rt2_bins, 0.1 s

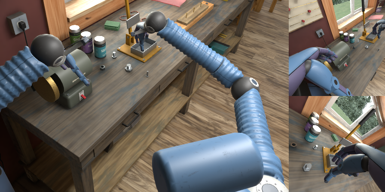R 933 -277 188, 15 -3 -99, 98 -13 15, 45, tips 15 11 145, 24 71 142, 6 71 142, -9 31 70. L 658 109 329, 2 -46 -89, -99 -15 5, 116, tips 15 27 139, 23 -111 142, 6 -111 142, -10 -112 137. Camera -116 274 964, 63 -36 -69, -44 -90 6

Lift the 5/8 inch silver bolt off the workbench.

0 145 135 121 128 126 126 150 128 128 128 128 127 128 128 128 128 127 128 128 130 125 128 122 129 130 0 128 128 128 128 128 128 128 128 128 128 128 128
